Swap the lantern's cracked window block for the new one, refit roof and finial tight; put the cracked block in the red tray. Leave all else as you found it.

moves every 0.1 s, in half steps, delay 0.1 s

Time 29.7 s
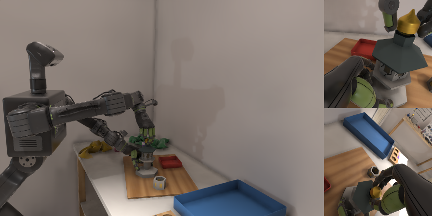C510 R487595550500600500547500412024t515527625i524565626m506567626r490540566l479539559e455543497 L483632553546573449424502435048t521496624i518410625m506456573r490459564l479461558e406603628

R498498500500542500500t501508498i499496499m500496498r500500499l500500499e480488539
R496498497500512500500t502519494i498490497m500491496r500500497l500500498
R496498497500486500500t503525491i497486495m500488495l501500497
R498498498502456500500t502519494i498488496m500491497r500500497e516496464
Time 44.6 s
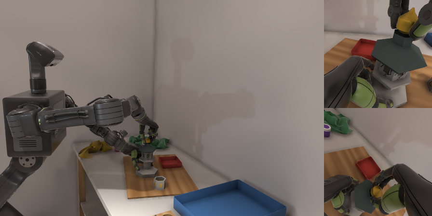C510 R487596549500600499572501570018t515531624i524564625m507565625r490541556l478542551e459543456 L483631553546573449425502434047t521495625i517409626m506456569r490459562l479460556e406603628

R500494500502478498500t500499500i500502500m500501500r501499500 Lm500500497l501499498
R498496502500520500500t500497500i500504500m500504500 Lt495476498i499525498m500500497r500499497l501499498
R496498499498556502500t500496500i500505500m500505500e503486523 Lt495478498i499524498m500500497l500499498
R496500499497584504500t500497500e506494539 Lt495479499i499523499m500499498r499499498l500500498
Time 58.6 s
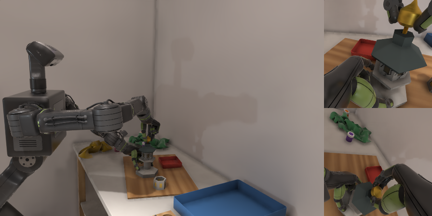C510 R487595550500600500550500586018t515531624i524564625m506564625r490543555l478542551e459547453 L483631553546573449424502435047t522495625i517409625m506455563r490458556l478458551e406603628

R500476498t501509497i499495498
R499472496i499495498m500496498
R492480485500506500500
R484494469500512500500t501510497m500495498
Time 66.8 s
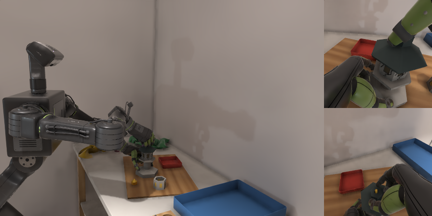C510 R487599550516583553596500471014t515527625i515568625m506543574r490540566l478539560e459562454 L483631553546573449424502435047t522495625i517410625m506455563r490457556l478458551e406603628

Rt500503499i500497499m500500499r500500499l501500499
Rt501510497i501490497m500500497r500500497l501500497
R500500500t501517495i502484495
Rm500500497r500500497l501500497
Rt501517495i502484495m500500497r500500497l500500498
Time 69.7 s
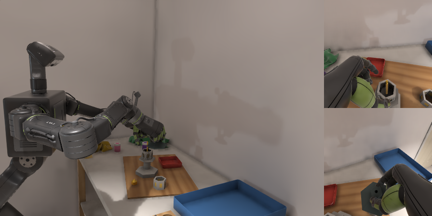C510 R500581510516584553596500471010t514530624i515566625m506545562r490543556l478542550e445555421 L483598553536585462427500432042t515493624i515414625m506456575r490460566l478461560e425586622

R529494401500502500500
R526494411500502498500
R522494424
R516494446
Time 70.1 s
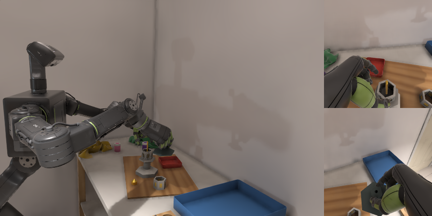C510 R507581489517583553596500471010t514530624i515566625m506545562r490543556l478542550e433556409 L483598553536585462427500432042t515493624i515414625m506456575r490460566l478461560e425586622

R509496469
R504496486
hold
hold
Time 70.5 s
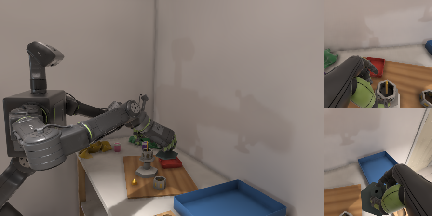C510 R509581483516583553596500471010t514530624i515566625m506545562r490543556l478542550e429557405 L484598553536585462427500432042t515493624i515414625m506456575r490460566l478461560e425586622

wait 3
R495496503 L497498504
L497500506
R495496503t503517495
hold
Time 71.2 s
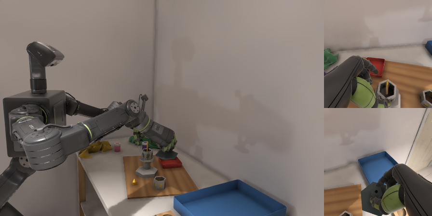C510 R509580483517583553596500471010t514530624i515566625m506545562r490543556l478542550e429556405 L483599553536585462427500432042t515493624i515414625m506456575r490460566l478461560e425586622

hold
L500502498
L501510496
L505522491
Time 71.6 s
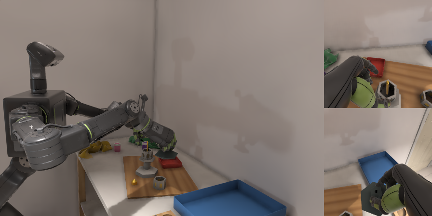C510 R509580483517583552596500471010t515530624i515566625m506545562r490543556l478542550e429556405 L484599553536585462427500432042t515493624i515414625m506456575r490460566l478461560e425586622

L508530487498498500500
L508534489
L505530493t500493500i500506500
L501520496t500487500i500512500
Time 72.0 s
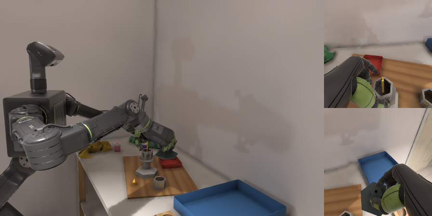C510 R509580483517583552596500471010t515530624i515566625m506545562r490543556l478542550e429556405 L486605551536585461427500431042t515493624i515414625m506456575r490460566l478461560e425589620

L498510500t500488500i500512500
L498504502t500490500i500507500
Lt500497499m500500499l501500499
Lt500489498i501512498m500500497r500500497l501500497
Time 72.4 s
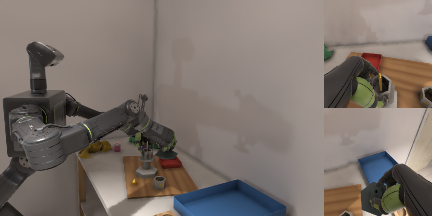C510 R509580483517583553596500471010t515530624i515566625m506545562r490543556l478542550e429556405 L486608550536585461427500431029t515484625i515422626m506456575r490460566l478461560e424591620

Lt501481496i502520496
Lm500500497r500500497l501500497
Lt501477495i503522495m500500497r500500497l500500497
Lm500500497
Lm500500497r500500497l500500498
Lt501478496i502523495m500500497r500500497l500499498
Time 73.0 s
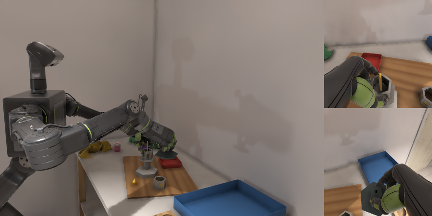C510 R509580483517583553596500471010t515530624i515566625m506545562r490543556l478542550e429556405 L486608550536585461427500431028t516483624i516424625m506456569r490460561l479461555e424591620

L498496502
L498490502m500500497r500499498l500499498
L498472502
L498450500i502522495m500500497r500499498l500499498e517472496
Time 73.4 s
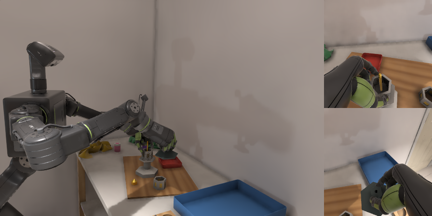C510 R509581483517583552596500471010t515530624i515566625m506545562r490543556l478542550e429557405 L486607550536585461427499431028t515483624i515424625m506456565r490459558l478459552e424591620

L498422500e526460492
L500402502e530450488
L505410507m500499499r499498499e526452492
L513432518
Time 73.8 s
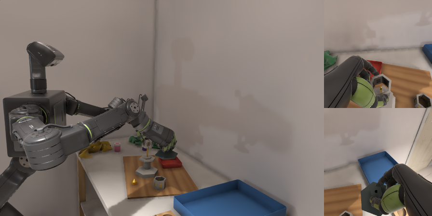C510 R509580483517583553596500471010t515530624i515566625m506545562r490543556l478542550e429556405 L486590550536585461427500431028t515483624i515424625m506456563r490459556l478459551e429583618

L529478535
L545520551
L553550561
L557558563
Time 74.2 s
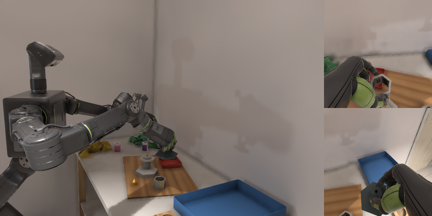C510 R509580483517583553596500471010t515530624i515566625m506545562r490543556l478542550e429557405 L494589558536585461427500431028t515483624i515424625m506455563r490457556l478459551e428580621

L557562563e472518526
Re500492500 L557562563e474514522
L555562561
Rt501517495 L552564558
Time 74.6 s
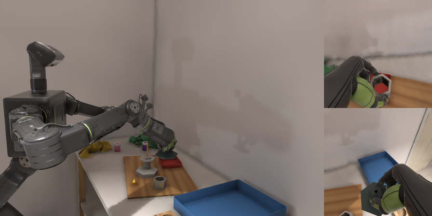C510 R509580483517584552596499471010t515530624i515566625m506545562r490543556l478542550e429556405 L507602571536585461427499431028t515483624i515424625m506455563r490457556l478459551e422584627

L541562547
L527556534500498498500
L513544518
L503526507
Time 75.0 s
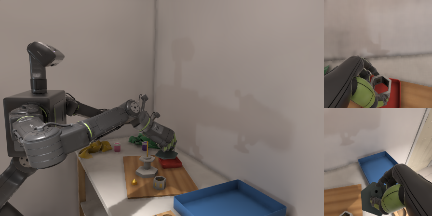C510 R509580483517584552596500471010t514530624i515566625m506545562r490543556l478542550e429556405 L516615580536585461428499431028t515483624i515424625m506455563r490457556l478459551e419588628

L500510502
L498502500
L498498500
hold
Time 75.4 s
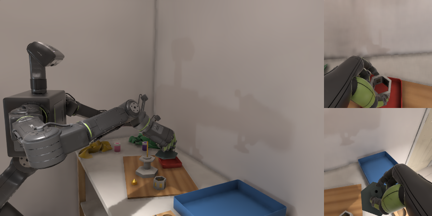C510 R509580483517584552596500471010t514530624i515566625m506545562r490543556l478542550e429556405 L516618581536585461428500431028t515483624i515424625m506455563r490457556l478459551e418590627

L498498502
L498504500
L498512500
L498526500e498506498
L498536500
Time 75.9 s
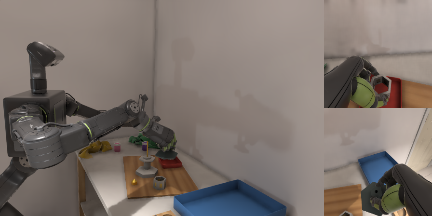C510 R509580483517584552596500471010t514530624i515566625m506545562r490543556l478542550e429556405 L516620580537585462428500431028t515483624i515424625m506455563r490457556l478459551e418590627

L496534499
L496526497
L498516502
L498510502t501483497i502517497
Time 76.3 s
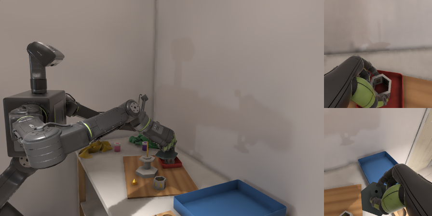C510 R509580483517584552596500471010t514530624i515566625m506545562r490543556l478542550e429556405 L516627580537585462428500431028t515483624i515424625m506455563r490457556l478459551e417593626

Lt500494499i501506499
L498502502t500501500i500499500
Lt500503500i500497500
Lt500505500i500495500
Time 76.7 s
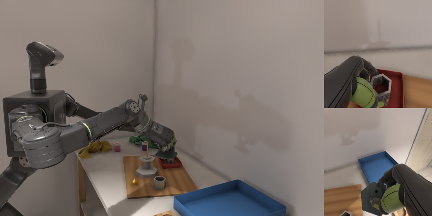C510 R509580483517583552596499471010t514530624i515566625m506545562r490543556l478542550e429556405 L516628580537585461428500431030t516485624i515423625m506455563r490457556l478459551e417593626

Lt500510500i500489500m500501505r500502504l500501504
Li500491500m500501506r500501504l500501503
Lt500504500i500495500m500500506r500502507l501502506
Lm500500506l501500503
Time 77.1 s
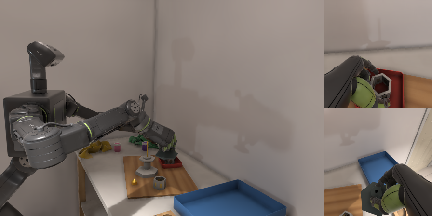C510 R509580483517584552596500471010t514530624i515566625m506545562r490543556l478542550e429556405 L516628580537585461428500431044t516494624i515413625m506456567r490459559l478459554e417594626

L498492502m500500505r500501505l500500503
L497484504m500500504r500500502l500500502
L495470503r500500502
L494452501
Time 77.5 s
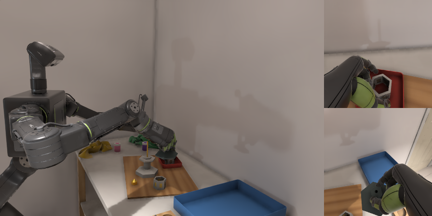C510 R509580483517584552596500471010t514530624i515566625m506545562r490543556l478542550e429556405 L516627580537585462428500431045t516494624i515412625m506456573r490460565l478460558e417593626

L496436487502502502500t499497500i500503500l501501501
L503424468504502503500t500491500i501510500m500500498r500500499l501500499e535464485
L504426446504502503500t500496500i500505500m500501500r501500500l501500501
L503436430503502505500t500502500i500497500m500500501l500500501
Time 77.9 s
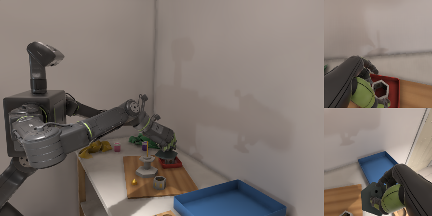C510 R509580483517584552596499471010t514530624i515566625m506545562r490543556l478542550e429556405 L516614577536586462427500431039t515491624i515416625m506456573r490460566l479461559e421588626

L499454415505502505500r500500501
L494468404506502503500i500496500
L487484399504502503500e540488435
L484494394504502503500e537490429
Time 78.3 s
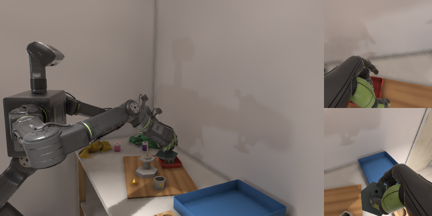C510 R509580483517584552596500470010t514530624i515566625m506545562r490543556l478542550e429556405 L516604560532588465426500433042t515492624i515414625m506456574r490460566l479461560e431584614

L479504396504502503500e532498424
L475512399504502503500e524504425
L467520408502502502500e514510433
L458530419e507518442
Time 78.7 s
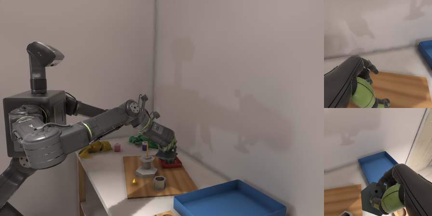C510 R509580483517584552596500470010t514530624i515566625m506545562r490543556l478542550e429556405 L512605537530589467425500434042t515492624i515414625m506456574r490460566l479461560e438583599

L453542434
L453548448500500500500
L463544466
L476530482
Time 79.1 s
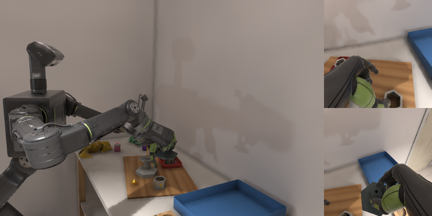C510 R509580483517583552596500471010t514530624i515566625m506545562r490543556l478542550e429556405 L503614521529590467425500434042t515492624i515414625m506456574r490460566l479461560e438588589

L489516492
hold
L498500502
hold
